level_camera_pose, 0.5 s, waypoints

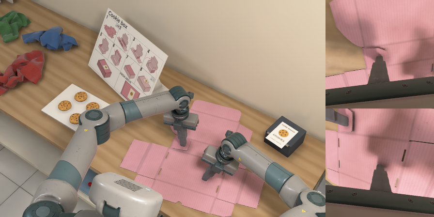R 134 1566 1043, -33 94 13, 88 35 -32, 0. L 52 1556 1202, 7 100 -3, 94 -8 -34, 0. Base. Camera 1581, -1 75 67, 100 2 0
R534891511467594513588535468000 L513889551507600497594492466000 B500500500

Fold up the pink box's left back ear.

R534895510468594512588534467000 L496872555508600497594492466000
